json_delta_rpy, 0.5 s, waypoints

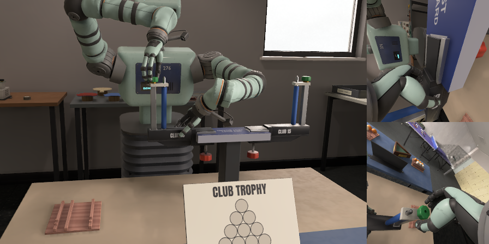R 500 -65 397, 0 0 -100, 85 -53 0, 43, tips 12 12 104, 18 67 105, 4 67 105. L 495 19 220, 0 -67 -75, 100 -1 0, 34, tips 13 -12 105, 17 -59 105, 4 -59 105. Base. Camera 1562 -181 498, -96 19 -22, 19 98 2

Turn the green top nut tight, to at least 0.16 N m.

{"right": {"position": {"x": 0.2, "y": 0.0, "z": -0.1}, "rotation": {"roll": -0.1, "pitch": 0.0, "yaw": 0.3}, "thumb": {"thumb_x": -0.2, "thumb_y": -0.1, "thumb_z": 0.1}, "index": {"index_x": 0.0, "index_y": -0.5, "index_z": 0.1}, "middle": {"middle_x": 0.1, "middle_y": 0.5, "middle_z": -0.1}}, "left": {"position": {"x": 0.1, "y": 1.5, "z": -0.1}, "rotation": {"roll": 0.5, "pitch": 0.0, "yaw": 0.5}, "grip": 0.53, "thumb": {"thumb_x": 0.6, "thumb_y": 4.9, "thumb_z": 0.1}, "index": {"index_x": -0.1, "index_y": -5.9, "index_z": 0.2}, "middle": {"middle_x": 0.6, "middle_y": -5.2, "middle_z": 0.2}}, "base": {"forward": 0.2, "left": -0.4, "turn_left": 0.0}}
